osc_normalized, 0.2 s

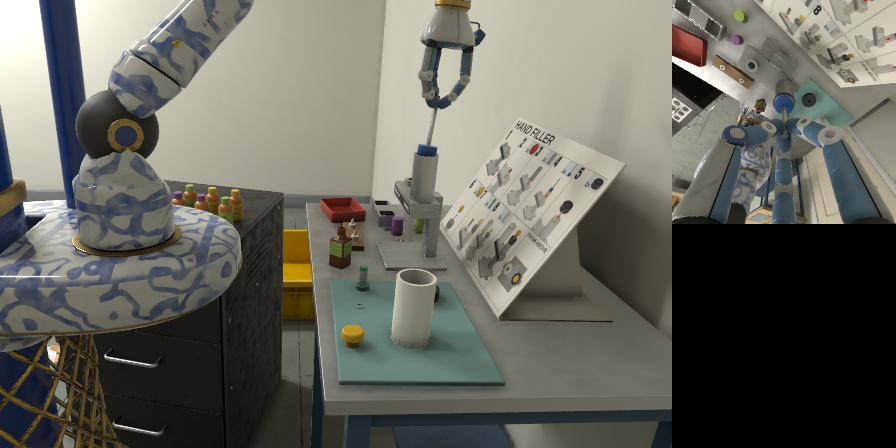R 568 130 1120, -8 -6 -100, 12 -99 5, 3, tips 0 -9 146, 9 5 146, -8 4 146. Base. Camera 296 -801 1234, 11 93 -35, 99 -9 5

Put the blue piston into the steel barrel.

[-0.004, -0.003, -0.010, 0.012, -0.023, 0.000, 1.00, 0.000, 0.000, 0.000, 0.000, 0.000, 0.000, 0.000, 0.000, 0.000, 0.000, 0.000, 0.000]
